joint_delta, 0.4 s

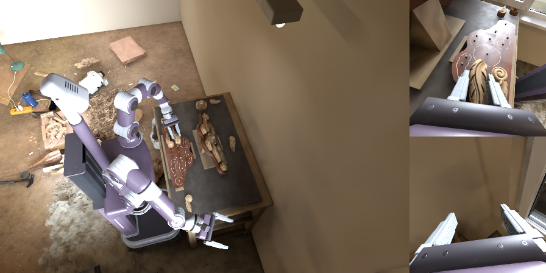R joints 48 -18 35 116 -52 -26 -134, 413 -465 1197, 82 -39 -41, -47 -87 -11, 94. L joints 47 21 72 69 -135 -63 -164, 319 259 873, 15 -77 -62, -98 -19 -1, 37. Torso joints 732. Base. Camera 252 -675 2302, 15 52 -84, 97 -25 1

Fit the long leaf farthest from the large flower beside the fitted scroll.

L500507498496498498504490 B500500500
